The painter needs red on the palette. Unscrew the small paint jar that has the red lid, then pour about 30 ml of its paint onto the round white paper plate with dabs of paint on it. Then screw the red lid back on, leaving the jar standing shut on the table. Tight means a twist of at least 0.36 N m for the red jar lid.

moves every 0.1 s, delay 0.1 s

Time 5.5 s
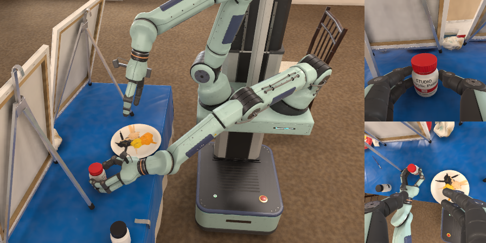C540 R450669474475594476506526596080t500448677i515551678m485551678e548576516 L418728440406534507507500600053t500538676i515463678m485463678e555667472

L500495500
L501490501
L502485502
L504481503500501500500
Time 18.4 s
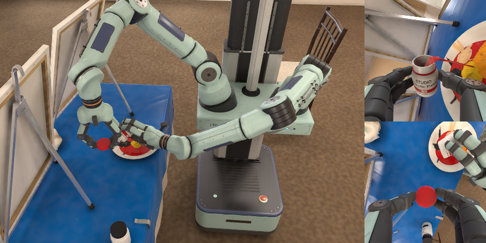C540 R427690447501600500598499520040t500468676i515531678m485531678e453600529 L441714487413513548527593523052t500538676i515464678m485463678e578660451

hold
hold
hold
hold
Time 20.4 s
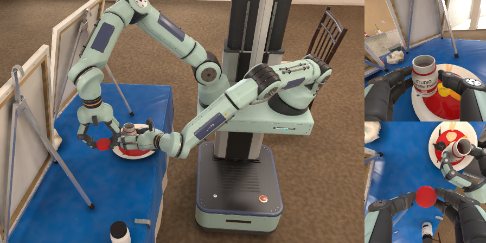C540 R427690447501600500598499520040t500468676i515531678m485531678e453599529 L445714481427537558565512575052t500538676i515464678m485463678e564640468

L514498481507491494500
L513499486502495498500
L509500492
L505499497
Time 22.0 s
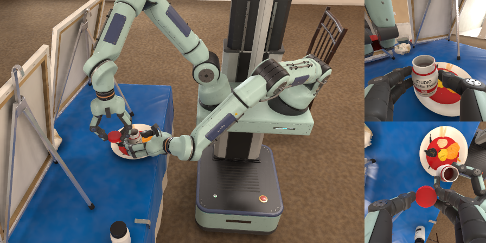C540 R436691459500600499598500520040t500468676i515531678m485531678e463590536 L451713473423537552557500582052t500538676i515464678m485463678e570635465

R523503527
R520505524
R517506520 L500499500
R512507514
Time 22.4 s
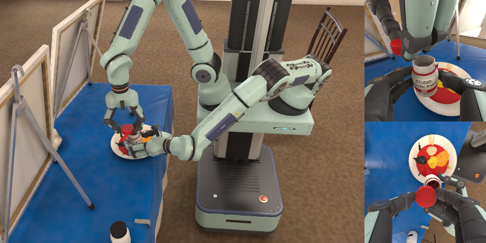C540 R446693471500600499598500520040t500468676i515531678m485531678e487577535 L451713473423537552557500582052t500538676i515464678m485463678e570635465

R508506510e516495494
R505505506e509497496
R503503503
hold
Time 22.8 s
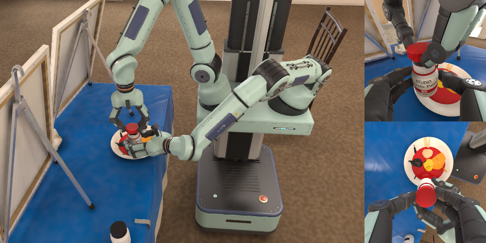C540 R449695473500600499598500520040t500468676i515531678m485531678e492575533 L451713473423537552556500583052t500538676i515464678m485463678e570635466

hold
hold
hold
R501502500
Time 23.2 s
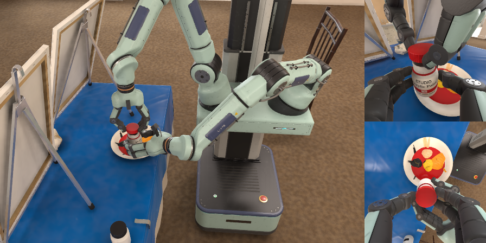C540 R449695474500600499598500520040t500468676i515531678m485531678e492575533 L451713473423537552556500583052t500538676i515464678m485463678e570634465

R502504500
R502507501
R501508500 L501499500501500500500
R500508500
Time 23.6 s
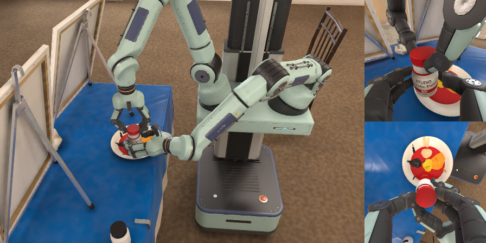C540 R449698474500600499598500520040t500468676i515531678m485531678e489576534 L451713473423537552556500583052t500538676i515464678m485463678e570635465

R500508500 L500500500
R500506501
R500504501500501500500
R501503501500505500500
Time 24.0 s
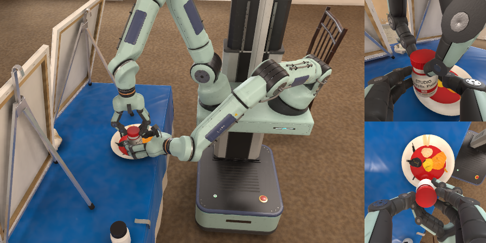C540 R449700474500600499598500519040t500469676i515531678m485531678e486577535 L451714473424537553556499583052t500538676i515464678m485463678e569635465

R501503501500509500500
R501503501500517499500
R501503501500525499500
R502502501500533499500
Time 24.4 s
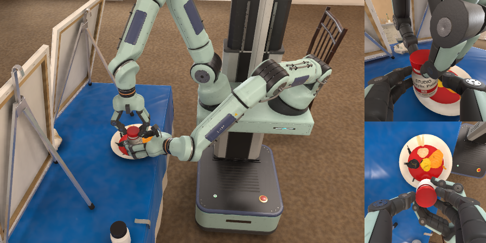C540 R449700474500600499600500501040t500468676i515531678m485531678e486577535 L451713473424537553557499582052t500538676i515464678m485463678e569635465

R501501500500539499500
R501501500500542499500
R501501500500543499500
R501501501500543500500
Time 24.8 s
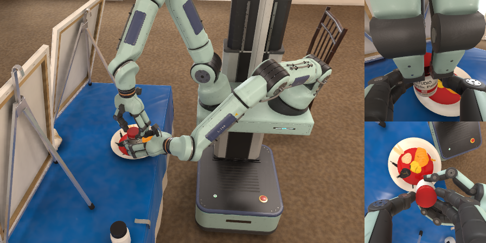C540 R449701474501600499585499448040t500468676i515531678m485531678e485578536 L451713473423537553557500582052t500538676i515464678m485463678e570635465

R501500500500542500500
R500500500500542500500
R500500500500542499500
R500500500500542499500
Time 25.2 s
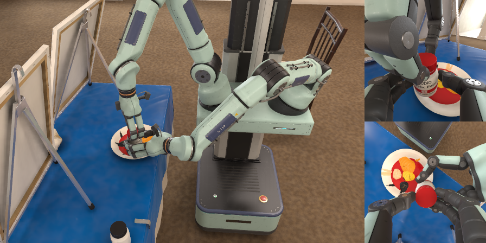C540 R449701474500600499539499408040t500468676i515531678m485531678e485577536 L451713473423537553557500582052t500538676i515464678m485463678e570635465

R500500500500542500500
R500500500500543500500
R501500500500543500500
R500500499500542499500
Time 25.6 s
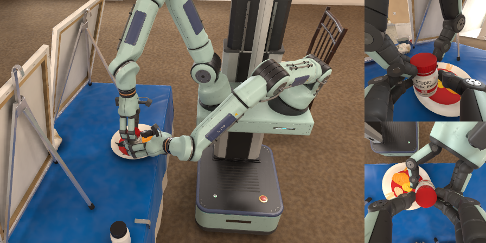C540 R449701474500600499470499405040t500468676i515531678m485531678e485578536 L451713473423537553557500582052t500538676i515464678m485463678e570635465

R500500499500542499500
R500500500500542500500e502499498
R500500500500542500500
R500500500500546500500
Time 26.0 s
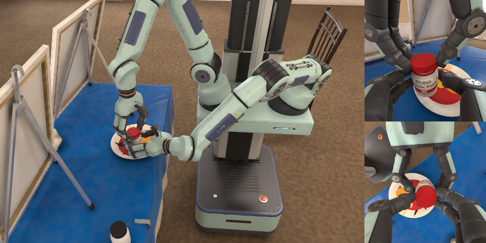C540 R449701474500600499428500430040t500468676i515531678m485530678e485578536 L451713473424537553557499582052t500538676i515464678m485463678e570635465

R500500499500546500500
R500500499500543500500
R500500500500542500500e502500498
R500500500500542500500
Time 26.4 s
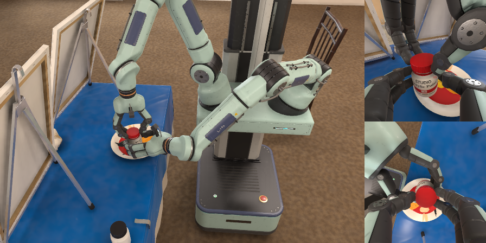C540 R449701474500600499400500497040t500468676i515531678m485530678e485578535 L451713473424537553557499582052t500538676i515464678m485463678e570635465

R500500500500542500500
R500500499500542499500
R500500500500543499500e502499497
R500500500500544500500e509497492
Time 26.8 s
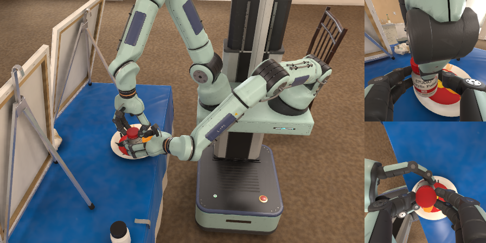C540 R449701474501600499415501553040t500468676i515531678m485530678e485578535 L451713473424537553557500582052t500538676i515464678m485463678e570635465

R500500500500548500500
R500500500500547500500
R500500500500540500500
R500500500500532500500
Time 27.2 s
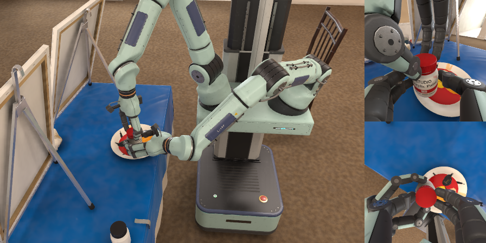C540 R449701474500600500460501591040t500468676i515531678m485530678e489576531 L451713473424537553557500582052t500538676i515464678m485463678e570635465

R500500500500524500500
R500500500500517500500
R500500500500510500500
R500500500499505500500
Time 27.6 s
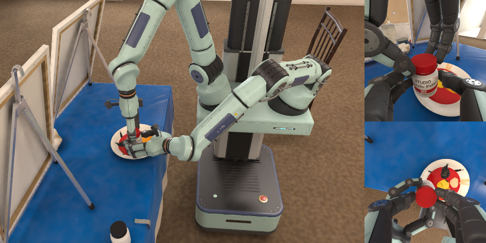C540 R449701474500600500490500600040t500468676i515531678m485531678e496575524 L451713473424537553557500582052t500537676i515464678m485463678e569635465

hold
hold
hold
R500499500500506500500
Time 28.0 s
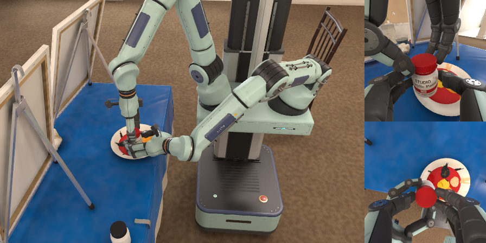C540 R449701474500600499491501600040t500468676i515530678m485531678e496575525 L451713473424537553558500582052t500537676i515463678m485463678e569635465

R500499500500510500500
R500500500500509500500
hold
R500500501
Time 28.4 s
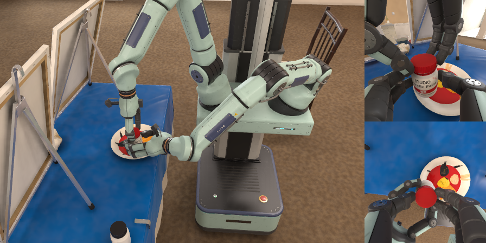C540 R449701473500600499500501600040t500468676i515530678m485531678e497575523 L451713473424537554558500582052t500537675i515463679m485463678e569635465

hold
hold
hold
R500500500500500500500t500515496i500488496m500486496
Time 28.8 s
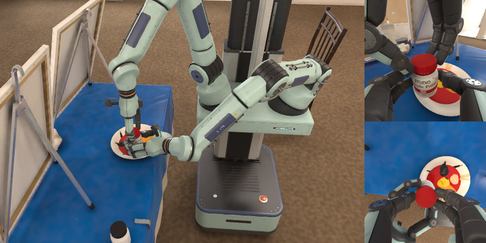C540 R449701474500600499500501600040t500468676i515530678m485531678e497575523 L451713473424537554558500582052t500537676i515463679m485463678e569635465

R500500500500499500500t500506499i500495499m500495499
R500500500500499500500t500500499i500501500m500501500
R500499500500499500500t500500499
Rt500500499i500502500m500501500
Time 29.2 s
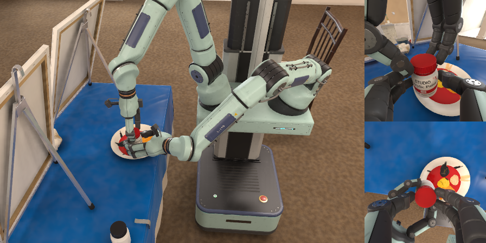C540 R449701474501600500496500600044t500465676i515531678m485532678e496575524 L451713473424537553557500582052t500537676i515463679m485463678e569635465

R500497501500500500500m500501500
R501489501t500499500i500503500m500503500e511496500
R501479501t500495500i500507500m500506500e523494497
R503472502498500502500t500491500i500510500m500510500e538493493
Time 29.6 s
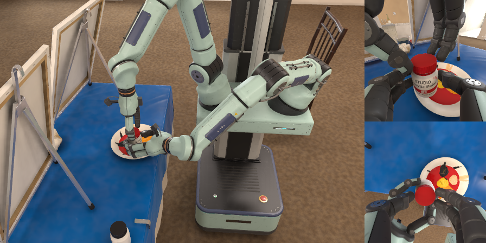C540 R449698474501600499496501600047t500464676i515533678m485533678e498575524 L451713473424537553557500582052t500537676i515464678m485463678e570635465

R505469503497500503500t500488500i500511500m500511500e548493492
R506467504496500504500t500489500i500512500m500512500e549495496 L500499500
R507471506494500507500t500492500i500509500m500510500e554497500 L496498496500499500500
R509474508491500510500e560499505 L491498491
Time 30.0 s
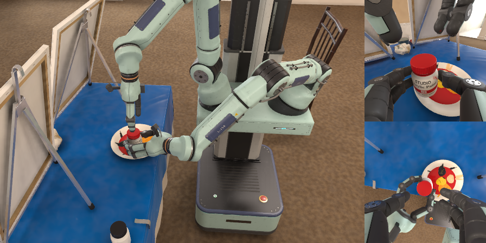C540 R451684475494600492496507600075t500450676i515548678m485548678e522572522 L450713472423537552556499583052t500537676i515464678m485463678e569635465

R512477511490500512500 L485497485499497500500
R514479513490500512500 L478496478500493501500
R514485514492500510500 L470496471500489501500
R513490512495500506500 L465497466500484500500
